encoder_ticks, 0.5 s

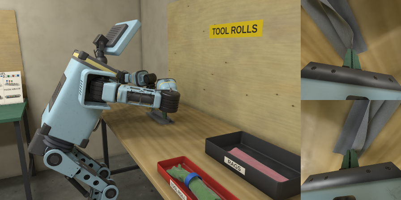R joints 109 33 -81 109 79 -91 -55, 487 -103 42, 7 8 -99, 76 64 10, 2. L joints 110 33 -81 106 80 -91 -63, 496 111 43, 5 -7 -100, -70 71 -8, 2. Torso joints 347. Base. Camera -137 -1403 501, 37 90 -24, 92 -38 -2
3292,2421,1130,3289,2944,1018,1417,2,3301,2422,1126,3258,2962,1015,1326,2,347,0,0,2048

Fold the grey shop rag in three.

3306,2408,1160,3206,2972,1015,1403,4,3319,2393,1155,3147,2992,1007,1289,3,347,0,0,2048
